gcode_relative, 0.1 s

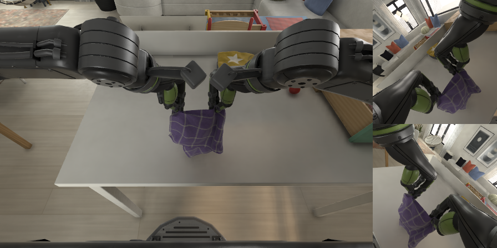R 374 -72 1058, -4 10 -99, 92 39 0, 0, tips 12 45 122, 22 53 127, 4 57 123, -13 50 122, -28 51 109. L 374 21 1059, -5 -11 -99, -93 36 1, 0, tips 13 -46 120, 22 -49 125, 5 -54 124, -12 -47 121, -28 -49 110. Base. Head 0 54. Camera 96 -1 1377, 59 0 -81, 0 -100 0

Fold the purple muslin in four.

T1 G91 G1 X4.6 Y1.0 Z3.5 A-0.2 B-0.6 C0.2 S0.0
T2 G91 G1 X4.7 Y-0.1 Z0.4 A-1.6 B-0.9 C0.3 S0.0
